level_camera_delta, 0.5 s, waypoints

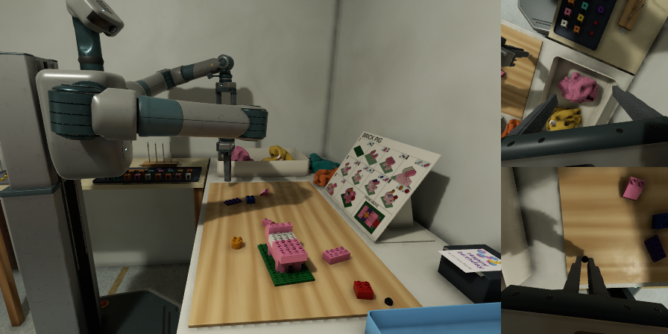R -95 381 1130, 0 100 0, -9 0 -100, 15. L -126 138 1430, 0 100 -1, -59 1 81, 128. Base. Camera 429, 0 28 96, 100 -2 0

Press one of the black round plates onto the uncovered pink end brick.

R553455311500461500486 L500500499 B500500500
